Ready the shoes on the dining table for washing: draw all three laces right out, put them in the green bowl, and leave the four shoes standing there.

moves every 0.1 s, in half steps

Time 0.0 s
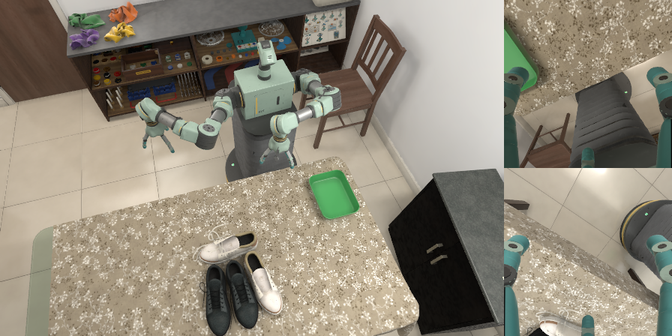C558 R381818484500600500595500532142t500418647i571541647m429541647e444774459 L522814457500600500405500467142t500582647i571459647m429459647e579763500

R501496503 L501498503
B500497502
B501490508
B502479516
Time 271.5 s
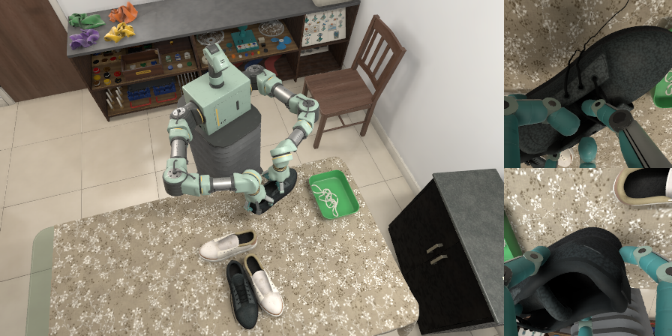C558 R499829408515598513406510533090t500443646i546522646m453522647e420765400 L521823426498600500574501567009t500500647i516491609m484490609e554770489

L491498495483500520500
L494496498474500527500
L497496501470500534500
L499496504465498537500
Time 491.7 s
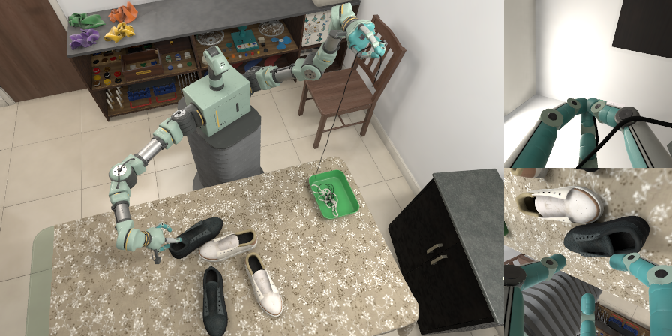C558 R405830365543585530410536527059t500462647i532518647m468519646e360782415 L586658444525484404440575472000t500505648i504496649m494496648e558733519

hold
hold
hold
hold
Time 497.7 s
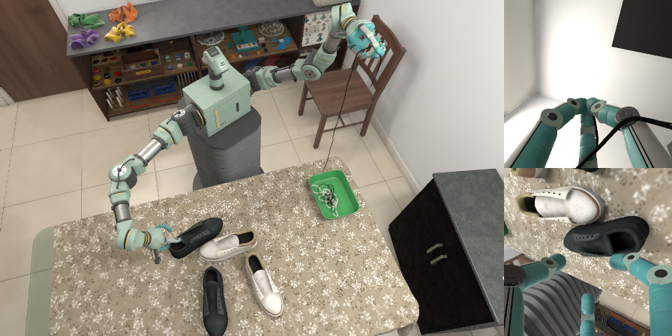C558 R405830365543585530410536527059t500462647i532518647m468519646e360782415 L586658444525484404440575472000t500505648i504496649m494496648e558733519

hold
hold
hold
hold
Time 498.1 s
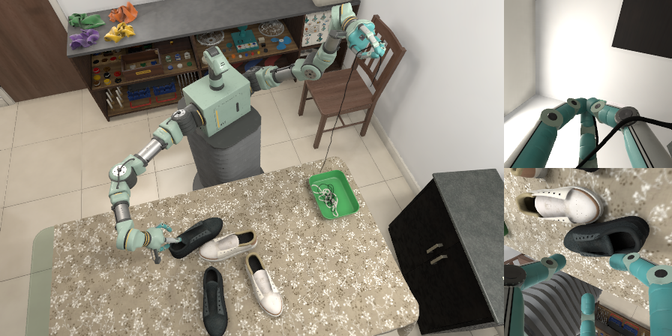C558 R405830365543585530410536527059t500462647i532518647m468519646e360782415 L586658444525484404440575472000t500505648i504496649m494496648e558733519

hold
hold
hold
hold
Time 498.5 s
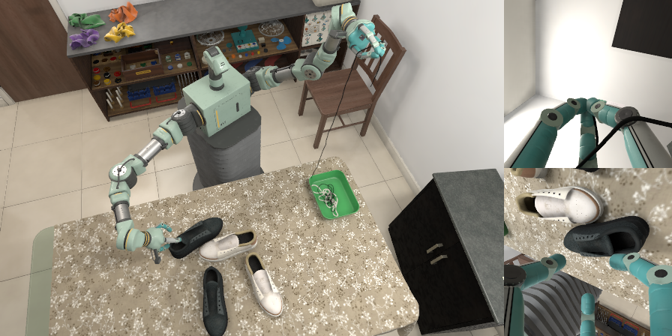C558 R405830365543585530410536527059t500462647i532518647m468519646e360782415 L586658444525484404440575472000t500505648i504496649m494496648e558733519

hold
hold
hold
hold
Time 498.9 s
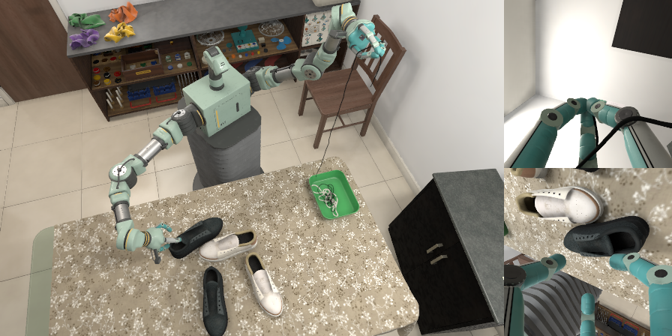C558 R405830365543585530410536527059t500462647i532518647m468519646e360782415 L586658444525484404440575472000t500505648i504496649m494496648e558733519

hold
hold
hold
hold
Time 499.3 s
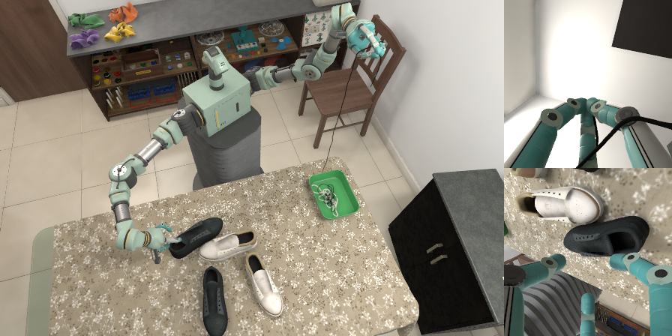C558 R405830365543585530410536527059t500462647i532518647m468519646e360782415 L586658444525484404440575472000t500505648i504496649m494496648e558733519

hold
hold
hold
hold
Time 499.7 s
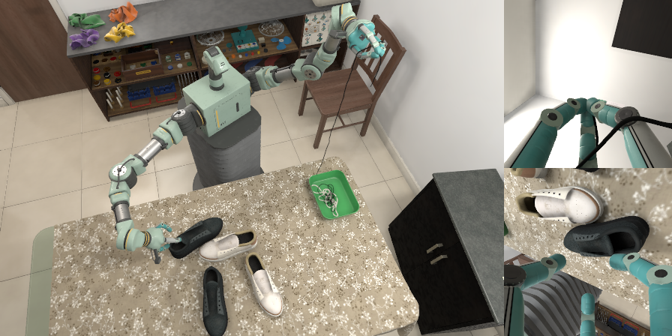C558 R405830365543585530410536527059t500462647i532518647m468519646e360782415 L586658444525484404440575472000t500505648i504496649m494496648e558733519

hold
hold
hold
hold
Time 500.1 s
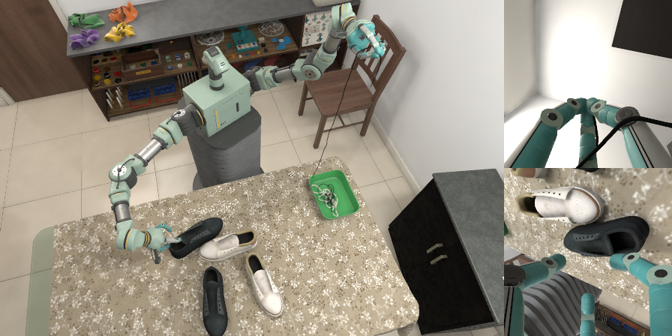C558 R405830365543585530410536527059t500462647i532518647m468519646e360782415 L586658444525484404440575472000t500505648i504496649m494496648e558733519

hold
hold
hold
hold
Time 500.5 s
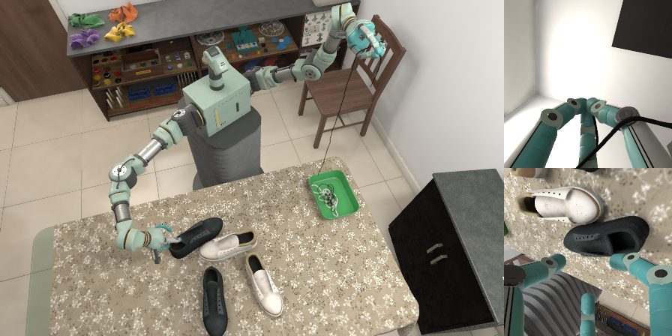C558 R405830365543585530410536527059t500462647i532518647m468519646e360782415 L586658444525484404440575472000t500505648i504496649m494496648e558733519

hold
hold
hold
hold
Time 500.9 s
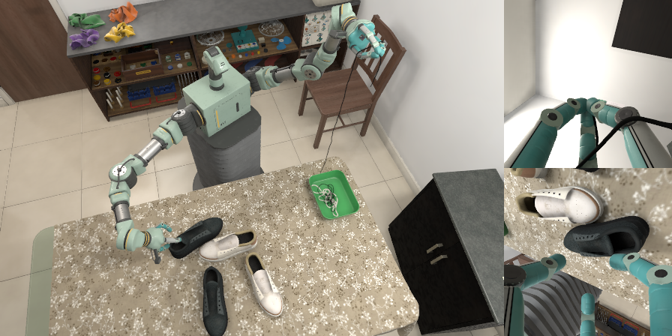C558 R405830365543585530410536527059t500462647i532518647m468519646e360782415 L586658444525484404440575472000t500505648i504496649m494496648e558733519

hold
hold
hold
hold
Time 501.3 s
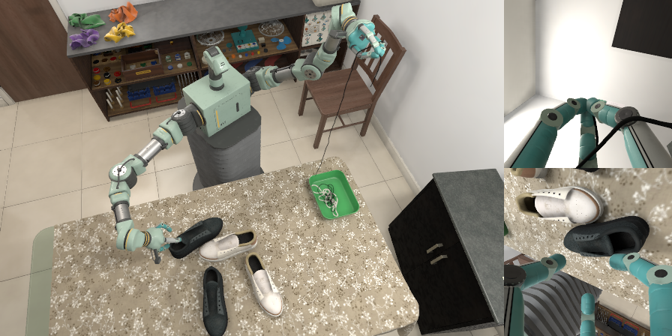C558 R405830365543585530410536527059t500462647i532518647m468519646e360782415 L586658444525484404440575472000t500505648i504496649m494496648e558733519

hold
hold
hold
hold
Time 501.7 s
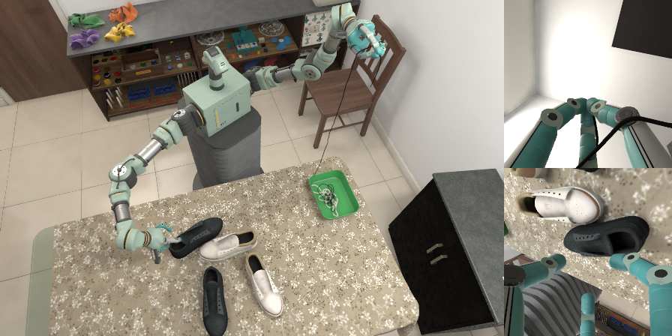C558 R405830365543585530410536527059t500462647i532518647m468519646e360782415 L586658444525484404440575472000t500505648i504496649m494496648e558733519

hold
hold
hold
hold
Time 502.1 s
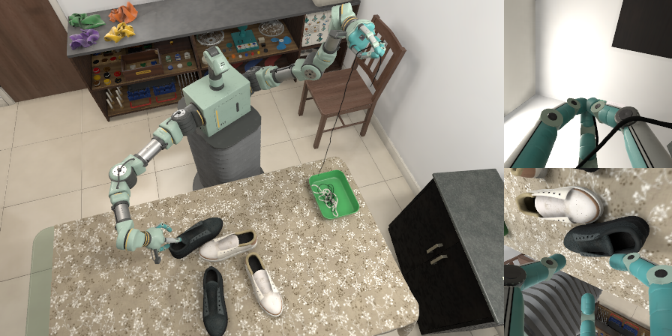C558 R405830365543585530410536527059t500462647i532518647m468519646e360782415 L586658444525484404440575472000t500505648i504496649m494496648e558733519

hold
hold
hold
hold
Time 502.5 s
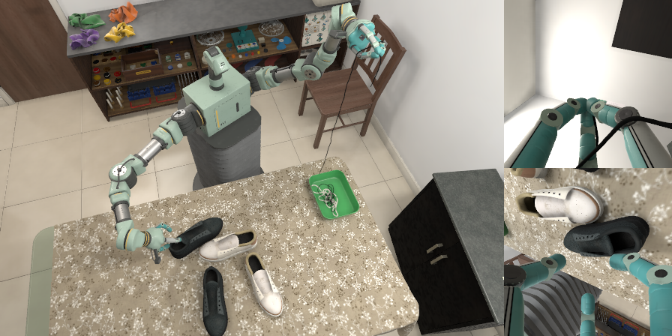C558 R405830365543585530410536527059t500462647i532518647m468519646e360782415 L586658444525484404440575472000t500505648i504496649m494496648e558733519

hold
hold
hold
hold
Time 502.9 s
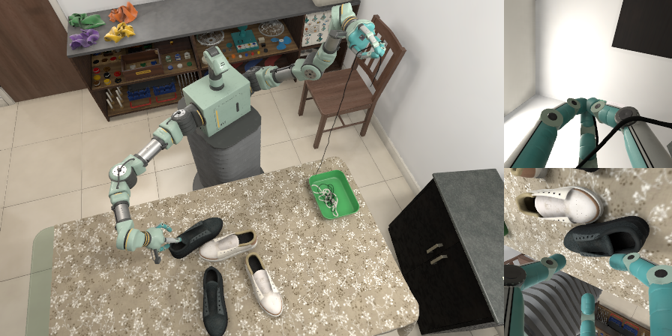C558 R405830365543585530410536527059t500462647i532518647m468519646e360782415 L586658444525484404440575472000t500505648i504496649m494496648e558733519

hold
hold
hold
R499516510497504510500t500494500i505503500m495503500 L511518497504498501500
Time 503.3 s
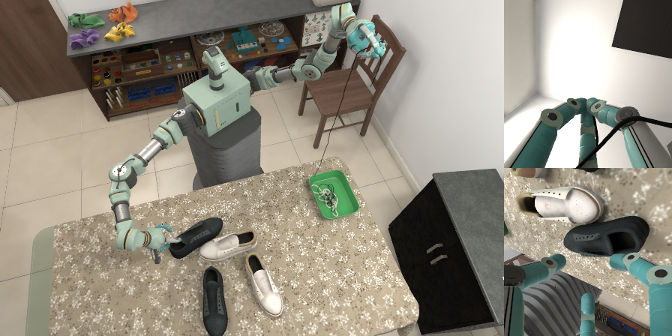C558 R405830365543585530410536527059t500462647i532518647m468519646e360782415 L586658444525484404440575472000t500505648i504496649m494496648e558733519

R496536518492508518500t500486500i513508500m487507500 L526540492507494504500
R495556523489512528500t500479500i519511500m481511500 L541562484513492506500
R493564527486514531500t500480500i518511500m482511500 L549576480515490507500
R493566527485516533500m488507500 L547582479517492507500
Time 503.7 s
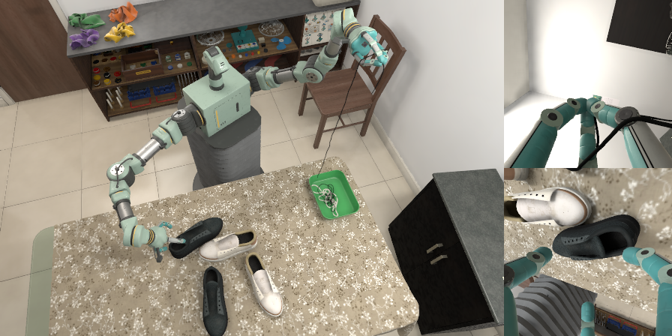C558 R404837367534591525408526529099t500442647i549529647m450529647e356784418 L590665442528490405439575474000t500505648i504496649m494496648e561737518

R495568528486516531500 L542590480518494508500
R495566528484514531500 L531604481523502505500
R496560526485512527500 L521622481529512501500
R496542520489510520500 L510638482534520498500
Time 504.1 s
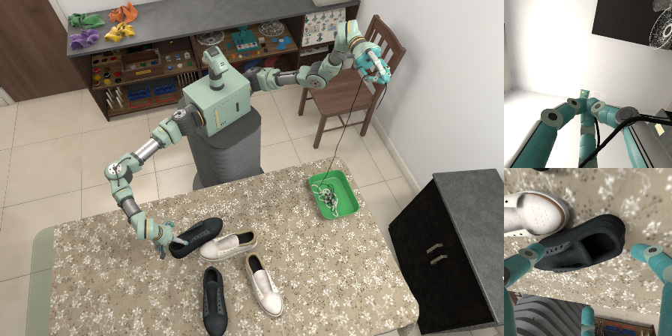C558 R403847370522596517407515535111t500436647i555532647m445532647e353787421 L596678439530499405437575480000t500505648i504496649m494496648e566745517

L506646483537524497500
L501648484537526497500
L499650485537528497500
L498650487535528490500
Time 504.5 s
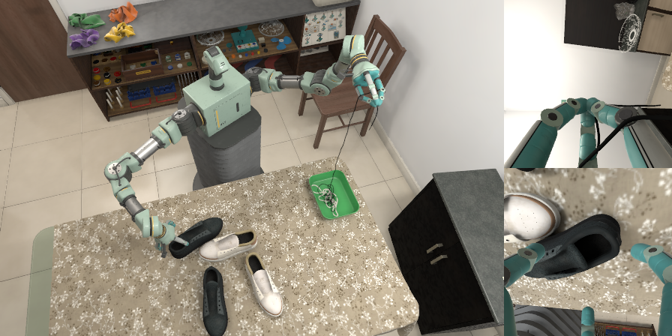C558 R403851371516598513408510537111t500436647i555532647m445532647e352787421 L596703435517519403437578504000t500505648i504496649m494496648e572756516

L499652489533532481500
L500654494529536463500
L503654499522542444500
L502656501518546432500
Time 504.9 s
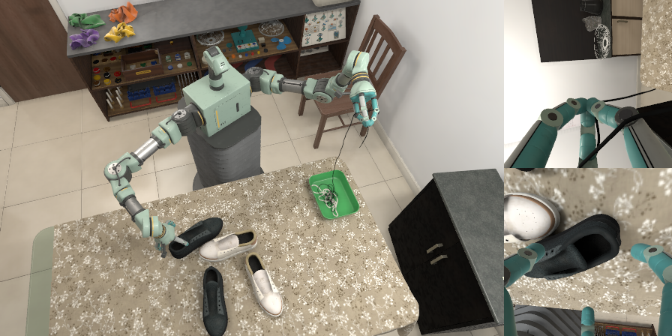C558 R403851371516598513408510537111t500436647i555532647m445532647e352787421 L596724433506531405448582524000t500505648i504496649m494496648e576770518

L501656503516548425500
L499656502514550423500
L501656504514550423500e507604504
L501656503514550423500
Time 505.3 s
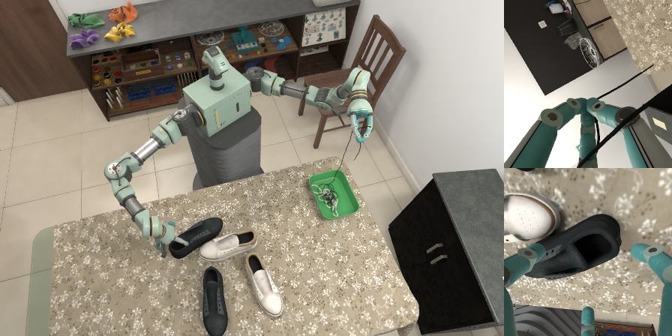C558 R403851371516598513408510537111t500436647i555532647m445532647e352787422 L596751433496540408496592540000t500505648i504496649m494496648e580786520

L501656503515550421500
L499656502515550421500
L500656506515550421500
L499650508513556422500e486586504
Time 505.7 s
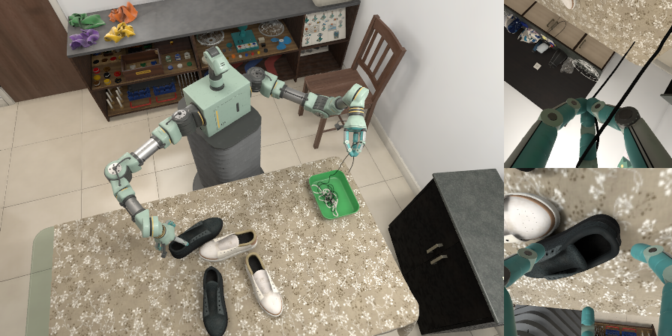C558 R403851371516598513408510537111t500436647i555532647m445532647e352788422 L596772433491548413537583542000t500505648i504496649m494497648e579801521

L501646511510562423500e485576501
L500640513509570425500e480570498
L499638515509572425500e480562496
L497636516508574425500
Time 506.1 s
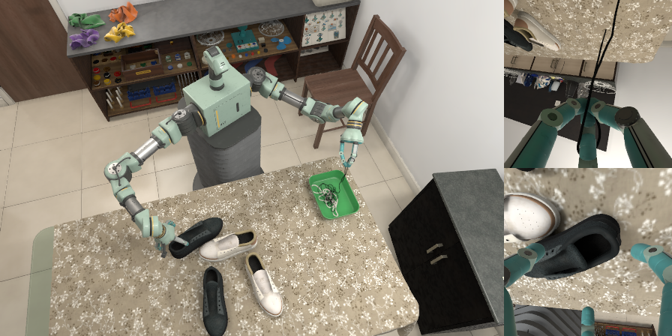C558 R403851371516598513408510537111t500436647i555532647m445532647e352787422 L596794434486558420576558528000t500505648i504496649m494497648e577812522

L496636518508574425500
L496636518508576425500
L496634518509576425500
L497634516509576425500e470554490
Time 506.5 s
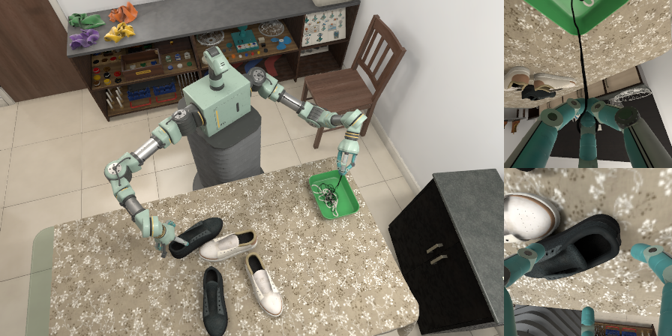C558 R403851371516598513408510537111t500436647i555532647m445532647e352787422 L595818437481569430598518491000t500505648i504496649m494497648e574821522

L498634514509574427500e466556487
L498634514512566437500e464556486
L496632511517556449500
L498630508521544462500
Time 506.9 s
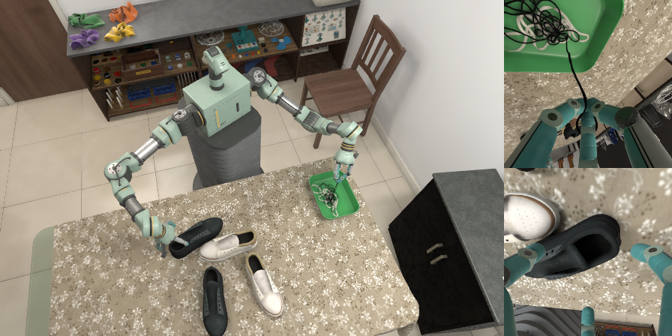C558 R403851371516598513408510537111t500436647i555532647m445532647e352787422 L595839438483579442589487457000t500505648i504496649m494497648e570829521

L499626504524534472500
L499616502526526479500
L499598502522520484500
L499566502516512488500
